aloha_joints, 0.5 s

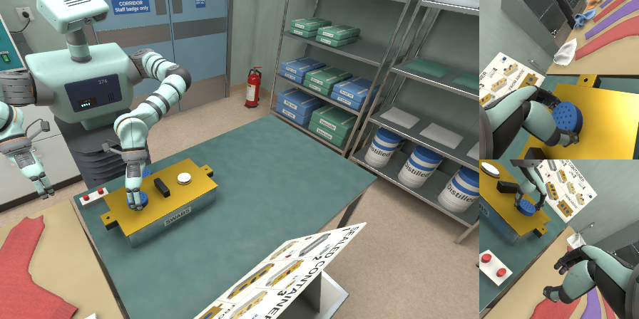R joints 113 92 -94 127 -127 73 -134, 495 -261 978, -3 0 -100, 100 1 -3, 34, tips 13 16 104, 18 63 105, 3 63 105. L joints 110 26 -87 67 94 -63 65, 637 -78 934, 0 0 -100, -90 43 -1, 49, tips 14 -7 105, 18 -69 105, 3 -69 105. Torso joints 174. Base. Camera 1175 -193 1517, -55 52 -65, 65 76 6
[1.923, 0.451, -1.523, 1.173, 1.638, -1.094, 1.127, 0.61, 0.014, -0.007, 0.105, 0.018, -0.069, 0.105, 0.003, -0.069, 0.105, 1.973, 1.609, -1.634, 2.223, -2.211, 1.278, -2.345, 0.42, 0.013, 0.016, 0.104, 0.018, 0.063, 0.105, 0.003, 0.063, 0.105, 0.174, 0.000, 0.000, 0.000]

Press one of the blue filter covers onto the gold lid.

[1.905, 0.440, -1.529, 1.165, 1.623, -1.081, 1.124, 0.43, 0.017, -0.048, 0.093, 0.017, -0.042, 0.099, 0.004, -0.053, 0.101, 1.973, 1.606, -1.634, 2.214, -2.207, 1.277, -2.351, 0.43, 0.013, 0.016, 0.104, 0.018, 0.063, 0.105, 0.003, 0.062, 0.105, 0.173, 0.000, 0.000, 0.000]
